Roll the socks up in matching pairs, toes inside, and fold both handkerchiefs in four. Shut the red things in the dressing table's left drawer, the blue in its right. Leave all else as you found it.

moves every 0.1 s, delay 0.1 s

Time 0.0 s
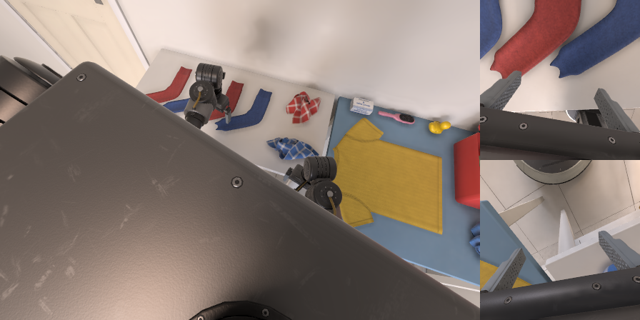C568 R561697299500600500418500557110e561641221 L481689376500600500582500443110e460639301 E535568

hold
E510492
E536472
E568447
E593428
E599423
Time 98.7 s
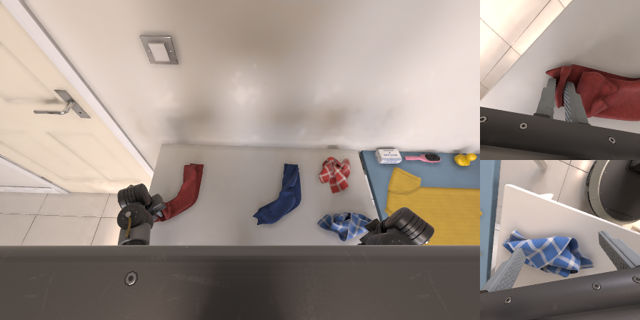C560 R610691280500600500414500449110e560642221 L422713308500600500585500553015e441644234 E500560

L499502499499500500493
L499502499499500500493
L499503500500500500495
hold
hold
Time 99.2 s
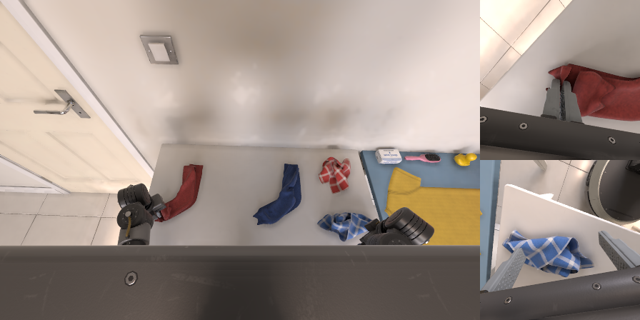C560 R610691280500600500414500449110e560642221 L422713308500600500585500553004e441644234 E500560

hold
hold
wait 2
L500498500498499502500
L500493500497499504500
L501488501496500506500
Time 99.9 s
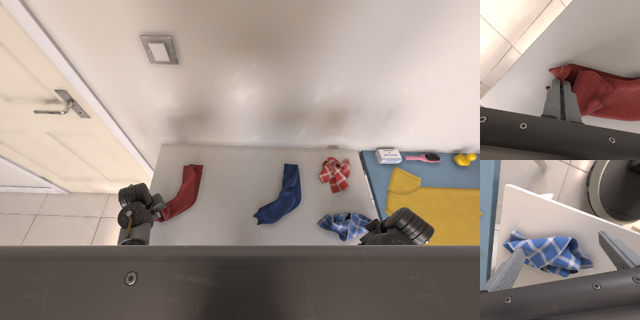C560 R610691280500600500414500449110e560642221 L422711308497600498585504553004e437644234 E500560

L502486501495500507500
L503488502494500508500
L504491503493500509500
L505493503493500510500
L505494503494500510500
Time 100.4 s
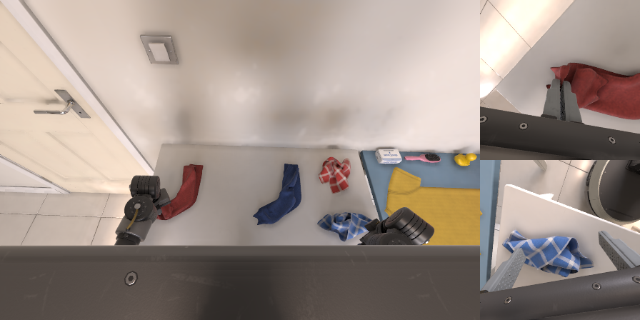C560 R610691280500600500414500449110e560642221 L424705309478597487582525551004e421643241 E500560

L505495503493500509500
L506496503493500509500
L507497504493500510500
L506497504494500510500
L506498504494500509500
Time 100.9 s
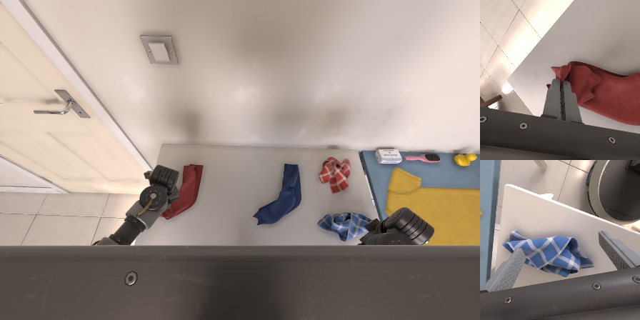C560 R610691280500600500414500449110e560642221 L427704311463590477576544548004e416640254 E500560

L507500504493500509500
L508502505493500510500
L508504505494500510500
L508506505494500510500
L508506505494500509500
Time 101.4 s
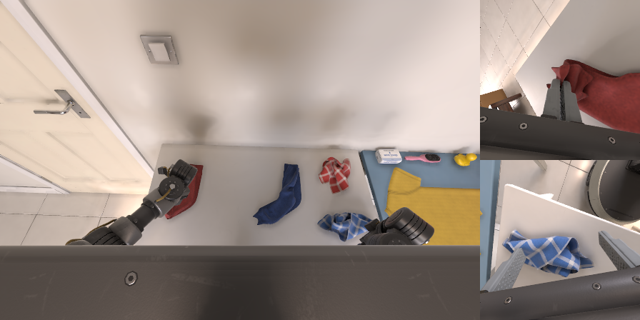C560 R610691280500600500414500449110e560642221 L431706314446577466565564541004e423639268 E500560

L507505504495500508500
L505504503497500506500
L503502502498500503500
hold
hold
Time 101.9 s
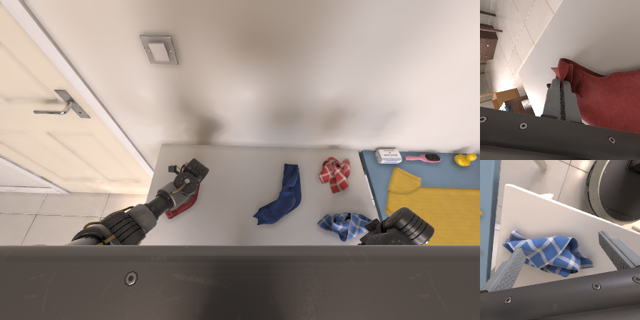C560 R610691280500600500414500449110e560642221 L433707315441571462561570538004e429637275 E500560

hold
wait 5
L500501500501500498500
L500501500503500496500
L501500501505500493500
L501500501506500491500
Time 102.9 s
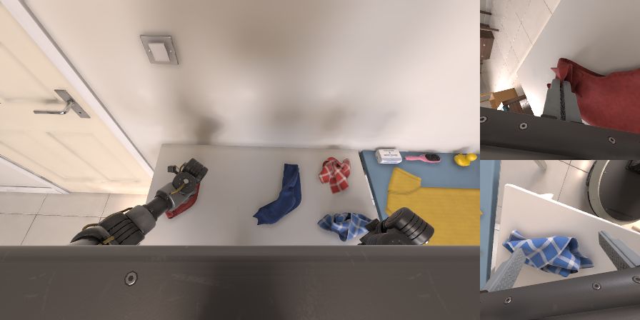C560 R610691280500600500414500449110e560642221 L433707315444575465563566540004e427638271 E500560

L502501501506501491500
L502501501506501491500
L502501501505500493500
L501501501504500495500
L501500501502500497500
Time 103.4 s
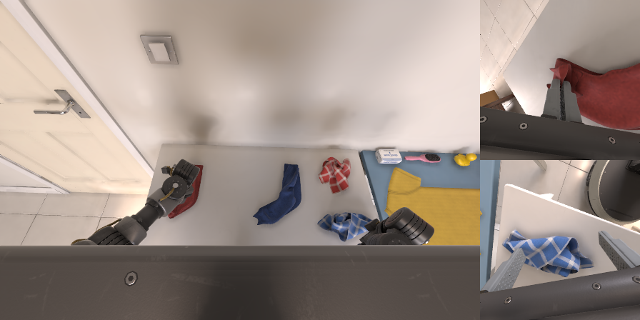C560 R610691280500600500414500449110e560642221 L434707316456586473573552545004e423640264 E500560

L500500500
hold
hold
L501500500501500498510
L502500500503500495500
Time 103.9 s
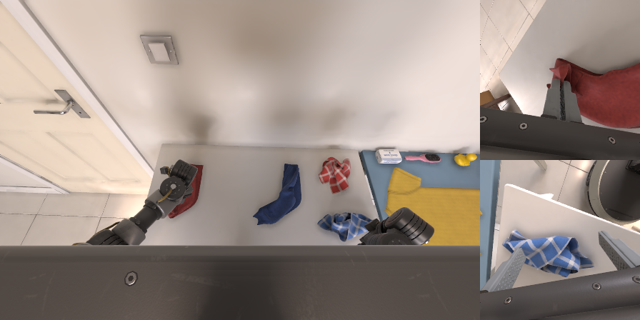C560 R610691280500600500414500449110e560642221 L435708316459588475575548546014e423640263 E500560

L503501501505500493500
L503501502506500491509
L504501502506500490500
L504501502506500490500
L505501503506500490500
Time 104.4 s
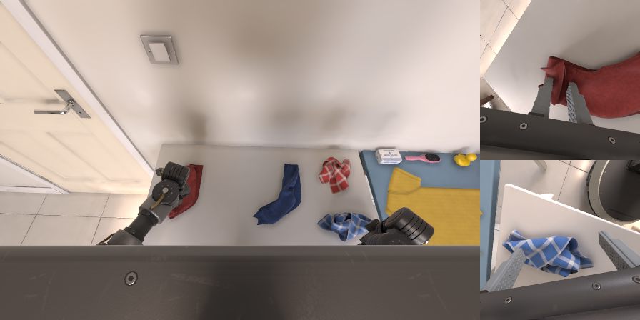C560 R610691280500600500414500449110e560642221 L436708317474595483581531550023e425642255 E500560

L506501504506500490500
L507502504506500491500
L507502505507500491500
L508502505507500490500
L508502505506500491500
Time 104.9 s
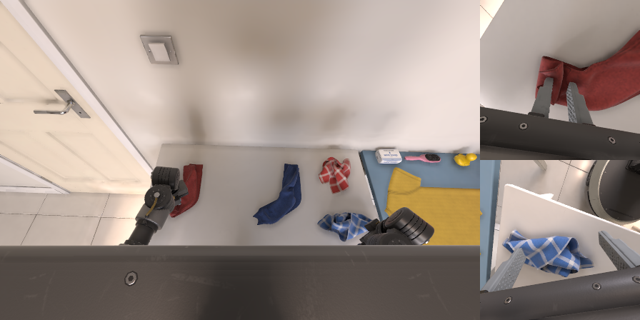C560 R610691280500600500414500449110e560642221 L440709319492600495584510553023e434644246 E500560

L507502504505500493500
L505501503504500495500
L503501502502500497500
hold
hold
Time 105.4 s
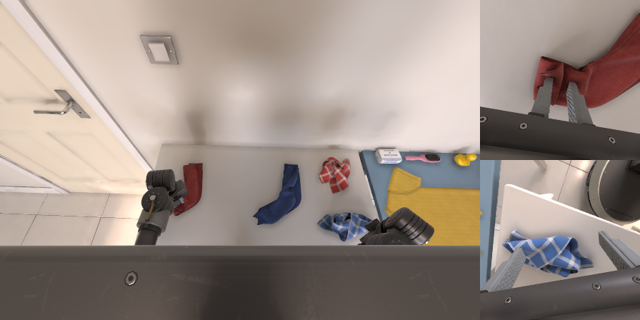C560 R610691280500600500414500449110e560642221 L442709320500600500585500553023e440644244 E500560

hold
hold
L501497500
L501495501500500500503
L501492501
L501491500500500500506
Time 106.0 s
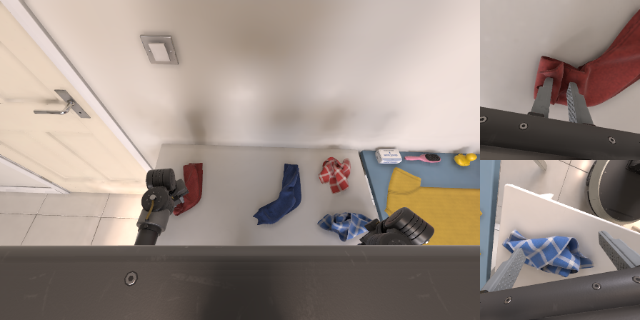C560 R610691280500600500414500449110e560642221 L443707321500600500585500553026e440644244 E500560

L500491499
L499493499500500500506
L497494498
L495494497500500500506
L492495495
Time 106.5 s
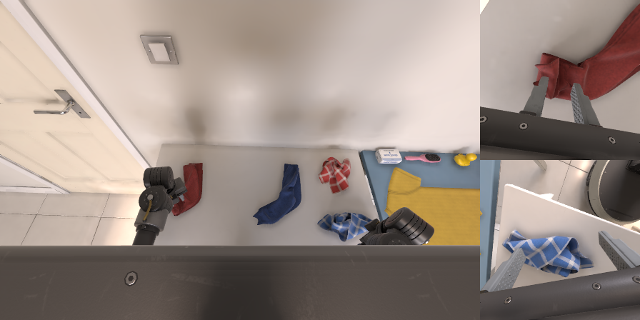C560 R610691280500600500414500449110e560642221 L441703320500600500585500553041e439644242 E500560

L490497494500500500503
L491498494
L493499496
L496499498
hold
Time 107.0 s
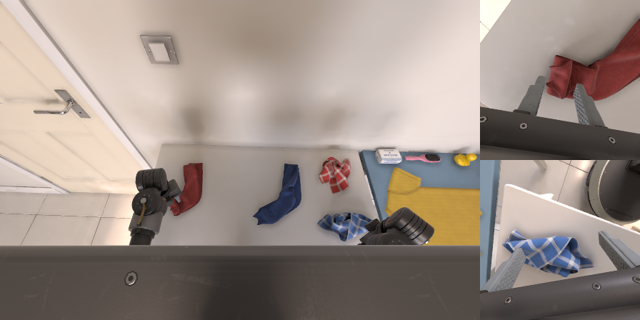C560 R610691280500600500414500449110e560642221 L438702318500600500585500553044e439644240 E500560

L500500500
hold
L500500500501500500497
L498500500502500497500
L497500498503500495500
L498500498
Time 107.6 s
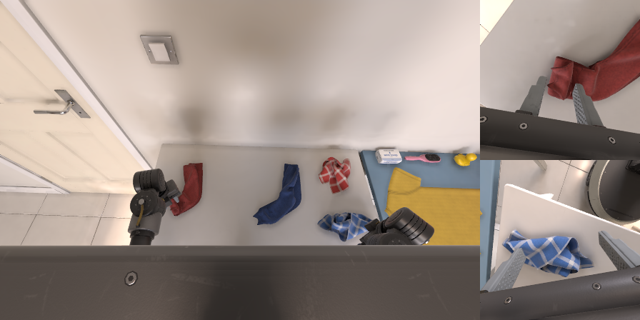C560 R610691280500600500414500449110e560642221 L437702317504600503585495553041e443644239 E500560

hold
Le496500502
L500501500500500500495
L498501500502500497500
L495501499505500492494
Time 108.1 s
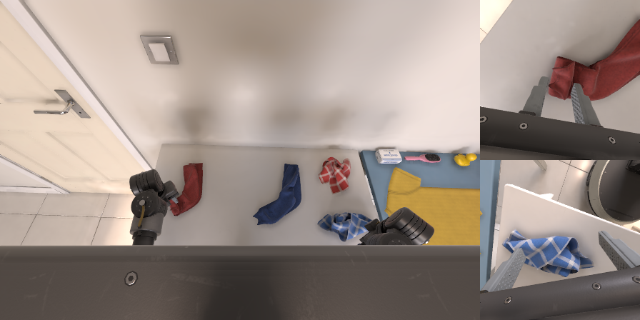C560 R610691280500600500414500449110e560642221 L436703317508600505585490553030e445644239 E500560

L496501497505500492500
L499501497
hold
L499501500500500500500
hold
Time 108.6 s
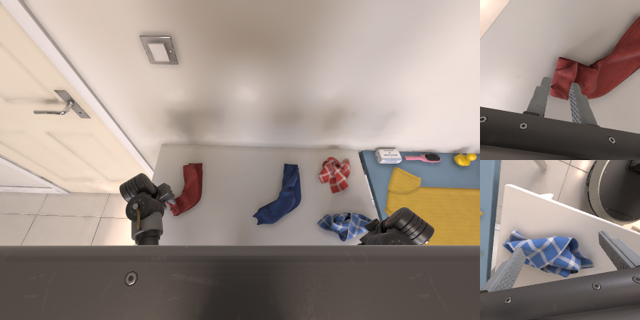C560 R610691280500600500414500449110e560642221 L435703316514599509584484552030e455643239 E500560

L500500500
hold
hold
hold
hold
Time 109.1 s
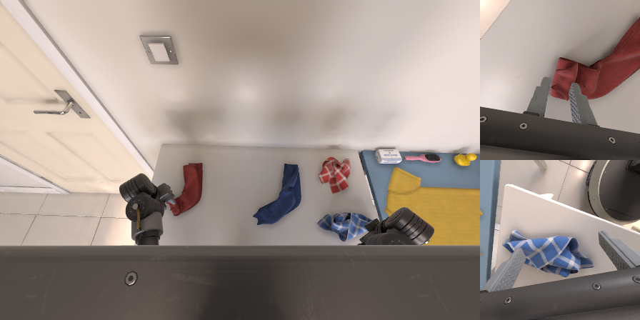C560 R610691280500600500414500449110e560642221 L435703316514599509584484552030e455643240 E500560

Le497501505
hold
hold
L500501500e498500504
L500502500e499500505
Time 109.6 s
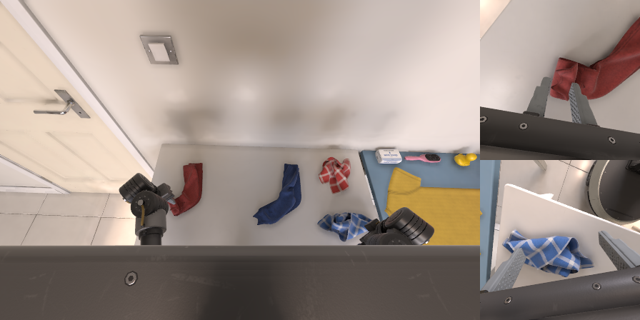C560 R610691280500600500414500449110e560642221 L435703317514599509584484552030e454643241 E500560

L500503500
L500504500
L500503500
L500503500
hold
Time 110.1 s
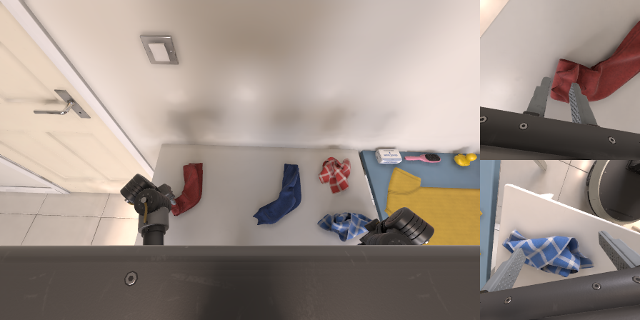C560 R610691280500600500414500449110e560642221 L435705317514599509584484552030e455643243 E500560

L500501500
hold
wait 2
L500503500499500502500
L500506500498500503500
L499507499497500504500
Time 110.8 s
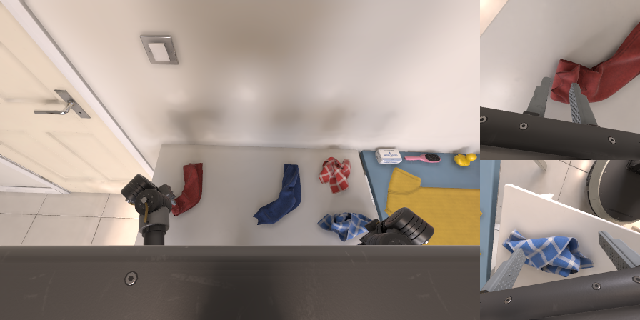C560 R610691280500600500414500449110e560642221 L435707317511599507584487552030e454643242 E500560

L499506499497500504500
hold
L500501500
hold
hold
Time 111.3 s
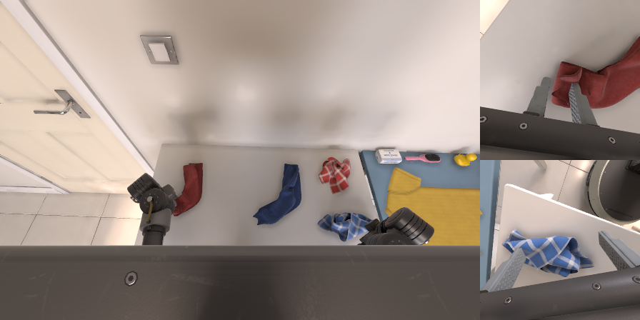C560 R610691280500600500414500449110e560642221 L435708316508600505585491553030e450644242 E500560

L500501500
L500502500
L500503500
L500503500
L500503500
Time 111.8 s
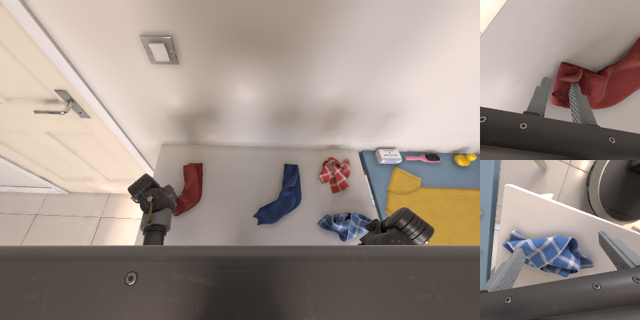C560 R610691280500600500414500449110e560642221 L435709316508600505585491553030e451644243 E500560

L500504500
L499504500
L499504500
L500504500
L500504500
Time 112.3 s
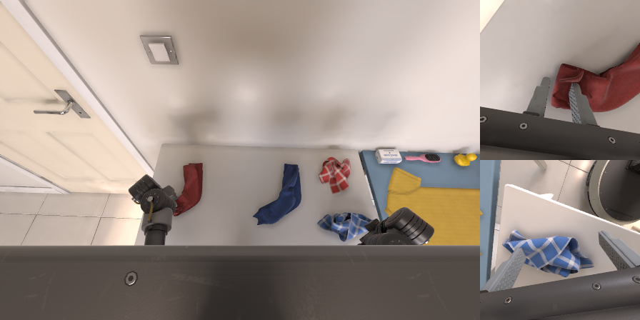C560 R610691280500600500414500449110e560642221 L435711317508600505585491552030e453643244 E500560

L500500500
hold
hold
hold
hold
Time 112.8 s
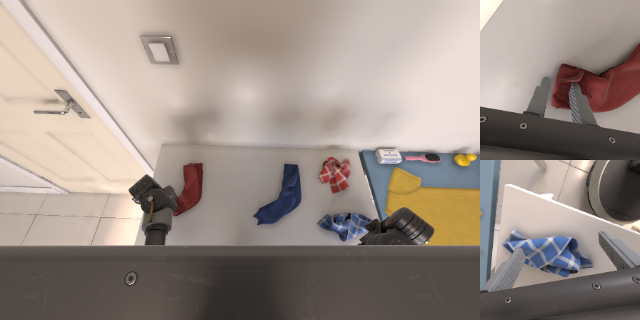C560 R610691280500600500414500449110e560642221 L435711317508600505585491553030e453643244 E500560

hold
hold
hold
L500502500
hold
L500502500500500501495
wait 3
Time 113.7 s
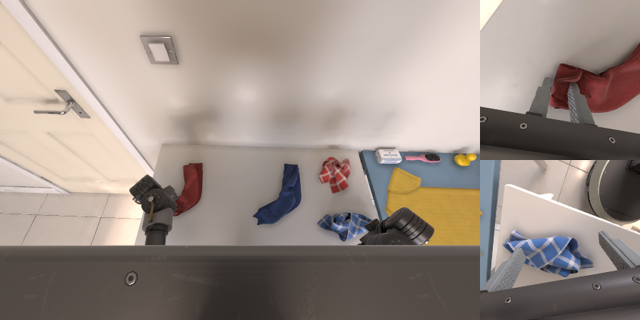C560 R610691280500600500414500449110e560642221 L435711317507600505585491552026e452644244 E500560

L500503499500500500495
hold
L499503499499500500496
hold
L499502499499500500497
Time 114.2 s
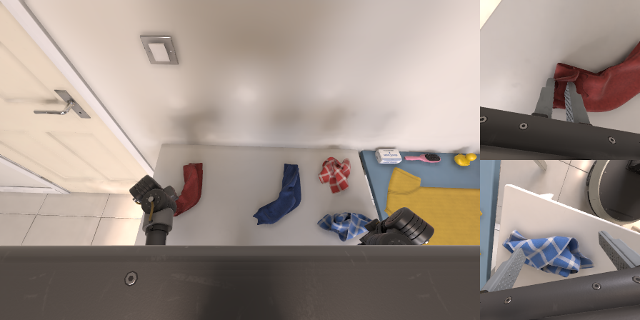C560 R610691280500600500414500449110e560642221 L435711317508600505585491552018e453643244 E500560

hold
L499503499500500500493
L499503499500500500493
hold
hold
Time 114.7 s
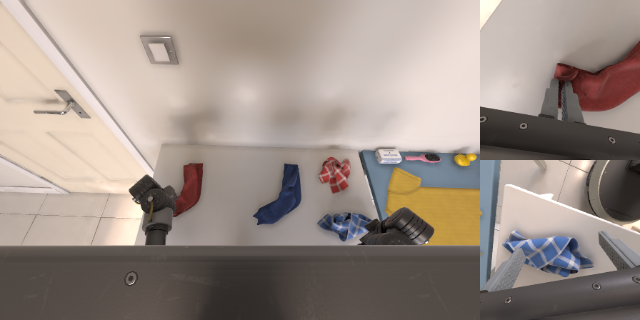C560 R610691280500600500414500449110e560642221 L435711317508600505585490552007e453643244 E500560

hold
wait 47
L500498500498499503500
L500494501496498505500
L500491501495498507495
L502487502494497509500
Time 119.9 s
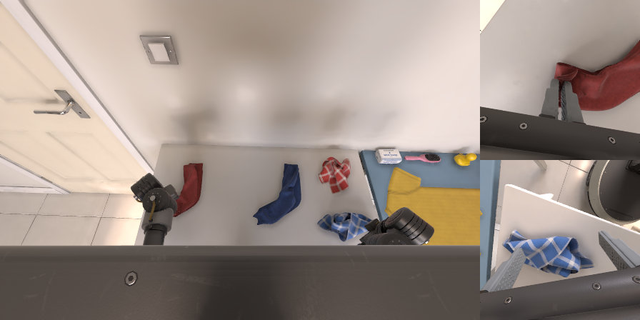C560 R610691280500600500414500449110e560642221 L435708317501600501584498554006e443644244 E500560

L503488502493496510500
L504491502492496509500
L505492503492496509500
L505493504492495509500
L506494505493494509500
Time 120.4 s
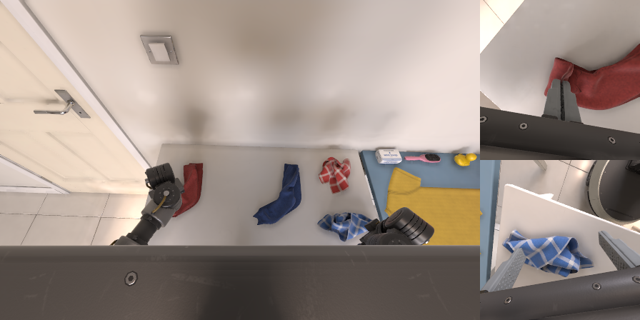C560 R610691280500600500414500449110e560642221 L437704318485598489579519559002e424641258 E500560

L507494506493494508500
L507495506492494508500
L507496506492494509500
L507498507492495509500
L507500507492495508500
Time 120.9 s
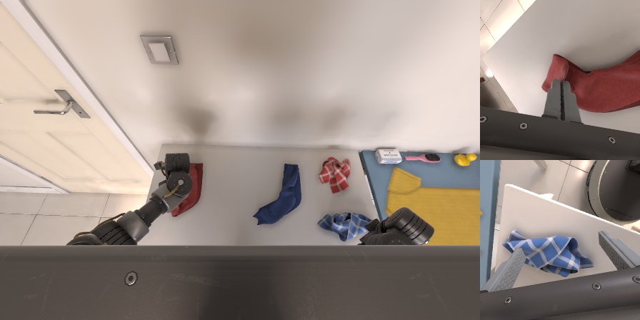C560 R610691280500600500414500449110e560642221 L441702321471592473567539563002e427637273 E500560

L507502506492494508500
L507503506492494508500
L507505506492494507500
L507505506492495507500
L507506506492497508500
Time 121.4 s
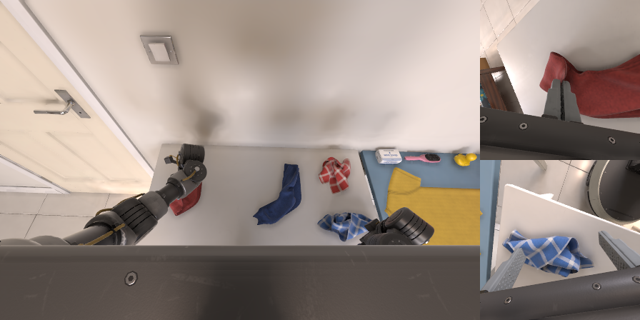C560 R610691280500600500414500449110e560642221 L444703324463582456554558562002e442632286 E500560

L505507506491499509500
L504507505493500507500
L504505502495500504500
L502503500497500502500
L501501500
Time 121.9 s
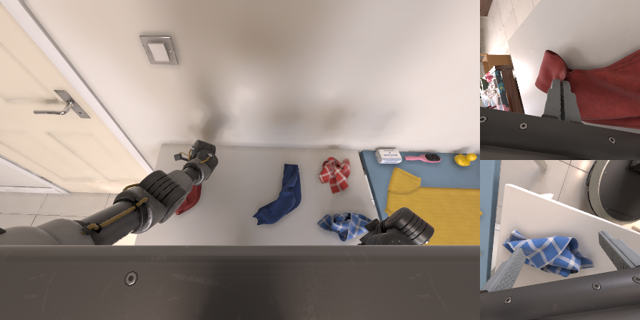C560 R610691280500600500414500449110e560642220 L447706327454570445545571554002e458621298 E500560

L500501500
hold
hold
hold
L499500500502502499500
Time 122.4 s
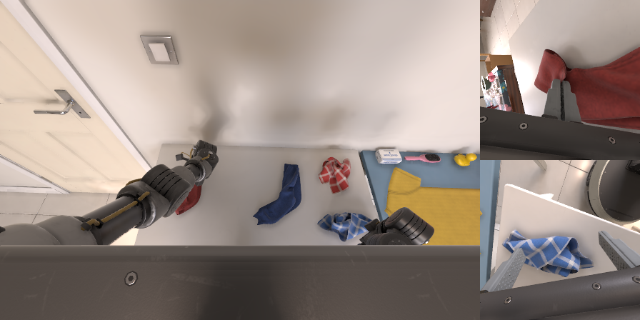C560 R610691280500600500414500449110e560642221 L447707327454570445545571554002e459621299 E500560

L498501499503503497500e492513486
L498502498505505495500
L498502498507506493500
L499503498507506493500
L498502498507506493500
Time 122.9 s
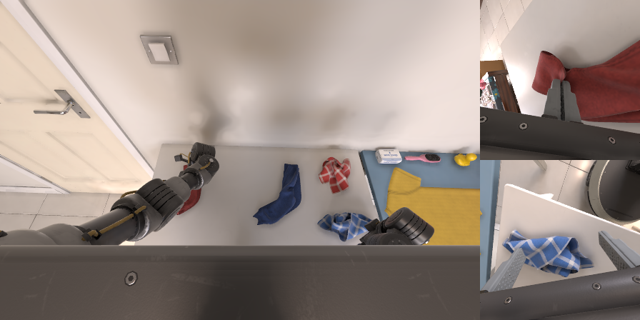C560 R610691280500600500414500449110e560642221 L446707326457579456555562556002e450630289 E500560

L499501499506505494500
L499502499504504496500
L500501499502502498500
hold
hold
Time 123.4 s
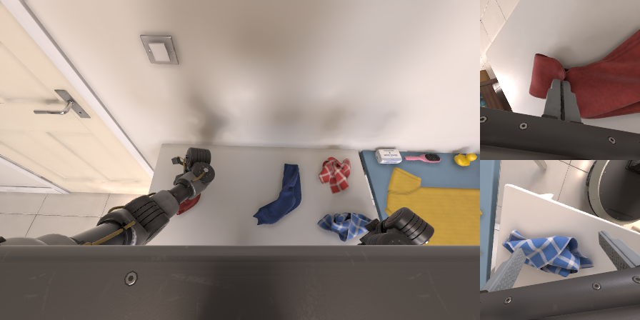C560 R610691280500600500414500449110e560642221 L446708326460585465563553556002e443634283 E500560

hold
L500499501502500498511
L501499502504500496521
L501497502506501493500
L502495502507503491523
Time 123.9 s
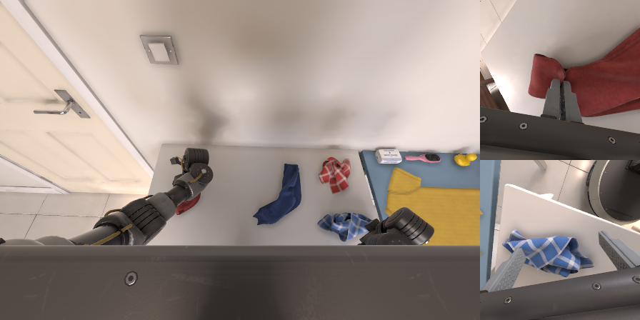C560 R610691280500600500414500449110e560642221 L447707327465589469566546559018e440635280 E500560

L502493502508504490500
L503492502508504490503
L503492502507504491500
L503493503507504491500
L501495502506504492500
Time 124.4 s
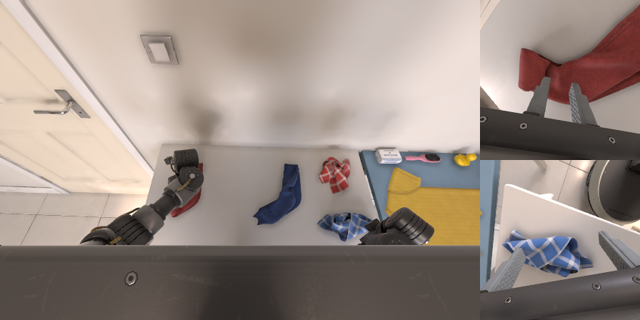C560 R610691280500600500414500449110e560642221 L448703328480597484577525558030e433639271 E500560

L499496499505503494504
L496496496504503495500
L493496495504502494500
L490497494504502494500
L489497492504503494503
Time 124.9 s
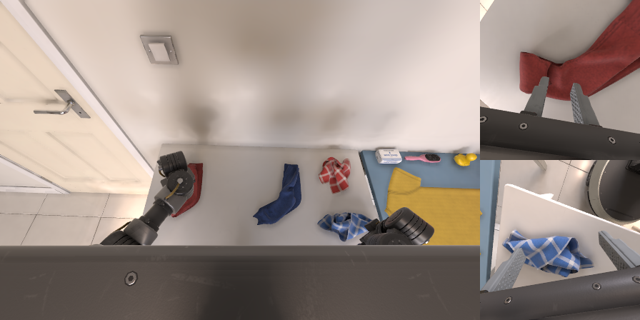C560 R610691280500600500414500449110e560642221 L445701326492600494583510556037e432642261 E500560

L487498490504503494500
L485498490504502495500
L487499492503502496500
L490500494503502497500
L495500497
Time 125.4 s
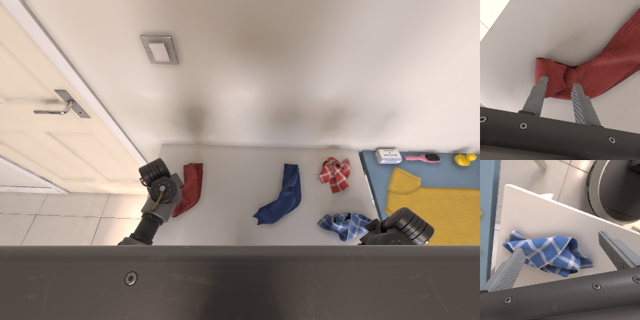C560 R610691280500600500414500449110e560642221 L439700322500600500585500552037e434644250 E500560

L498500498
hold
hold
L497500496500499500500
L494501491501497499500
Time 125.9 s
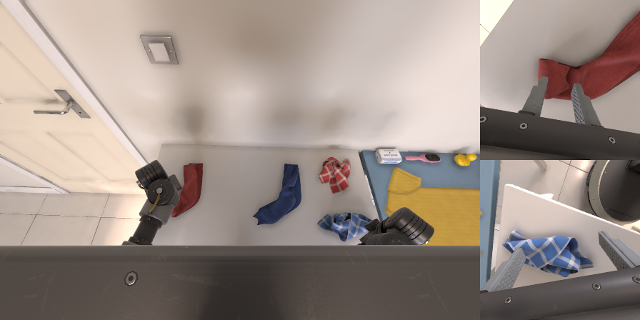C560 R610691280500600500414500449110e560642221 L438700321500600500585500553037e434644249 E500560

L491503487501496498500
L491505485501496497500
L492506489502496497500
L494509491502496498500
L497512496501497499500
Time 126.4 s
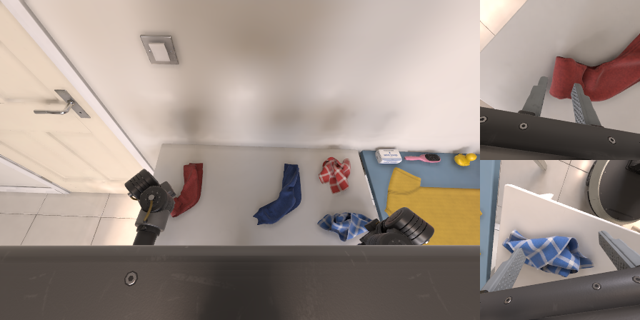C560 R610691280500600500414500449110e560642221 L433704315505600504580494559037e441644242 E500560

L499514498
L500512500500499500500
L500510499
L500505500e509499505
hold
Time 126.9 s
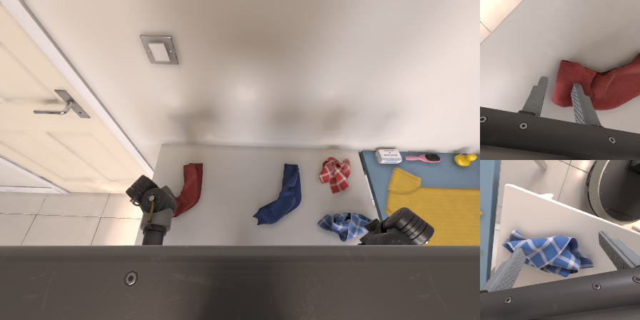C560 R610691280500600500414500449110e560642221 L433709314506600504580493560037e450644243 E500560

hold
L500500500
hold
hold
Le498500494
hold
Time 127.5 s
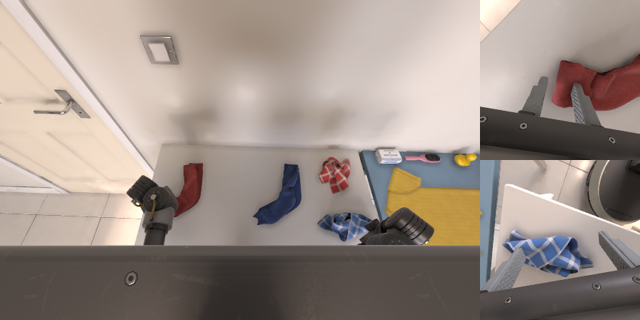C560 R610691280500600500414500449110e560642221 L433709314505600504580494560037e449644243 E500560

Le497501492
L500501500
L500502499e500501494
L500503500e502500497
L500503500
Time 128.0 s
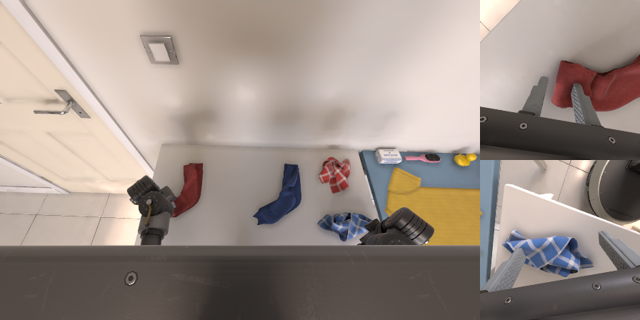C560 R610691280500600500414500449110e560642221 L433709314505600504580494560037e448644240 E500560

L500503501
L500503500
L500503500
L500503500
L500503500
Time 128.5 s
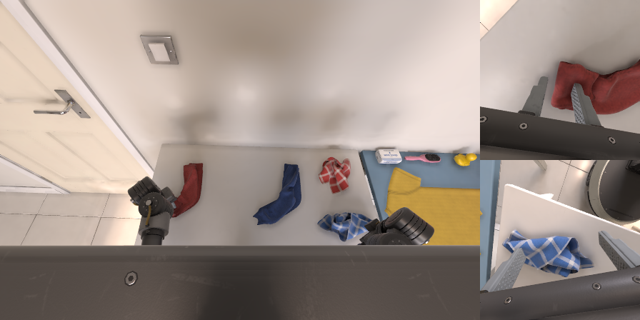C560 R610691280500600500414500449110e560642221 L433711314505600504580493560037e450644241 E500560

L500504500
L500504500
L500500500
hold
hold
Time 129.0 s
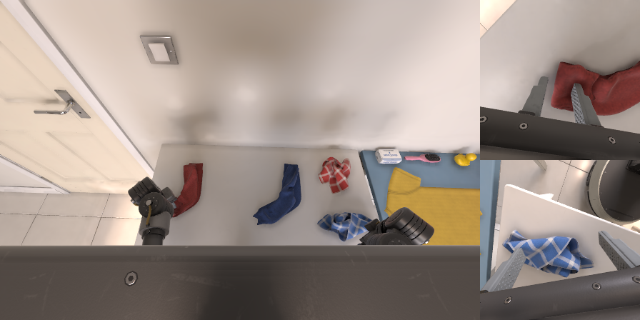C560 R610691280500600500414500449110e560642221 L433711314505600504580493560037e450644241 E500560

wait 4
L500501500
L500502500500500500494
L501502501
L502501501500500500489
L502501501
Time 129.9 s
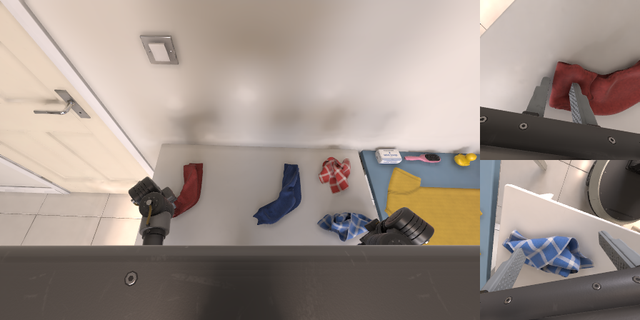C560 R610691280500600500414500449110e560642221 L434712315506600504580493560025e451644241 E500560

L502502501500500500495
L503502502
L503502502499500500495
hold
L502502501500500500492
